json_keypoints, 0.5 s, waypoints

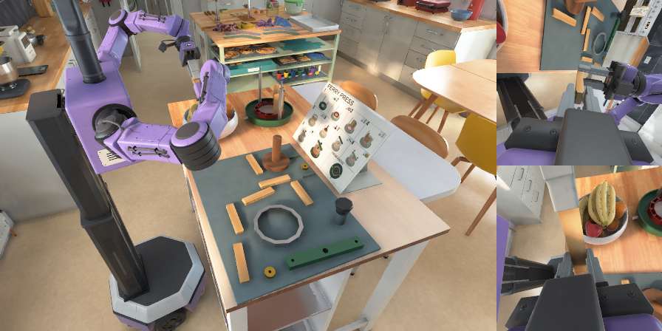R 386 -47 1191, 0 71 -71, 100 0 0, 26. L 387 23 1252, 0 -71 -71, 0 -71 71, 20. Base. Camera 94 -997 1674, 35 69 -64, 89 -46 -1
{"right": {"points": [386.2, -131.8, 1276.2, 363.0, -46.7, 1191.6, 409.0, -46.9, 1191.4]}, "left": {"points": [387.1, 107.6, 1336.8, 386.9, 8.7, 1266.1, 386.7, 36.9, 1237.9]}, "base": [0.0, 0.0, 0.000]}

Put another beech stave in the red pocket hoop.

{"right": {"points": [385.6, -131.3, 1276.4, 357.1, -46.7, 1191.2, 415.1, -46.8, 1191.4]}, "left": {"points": [387.1, 107.5, 1336.9, 386.8, 15.6, 1259.2, 386.8, 29.7, 1245.0]}}
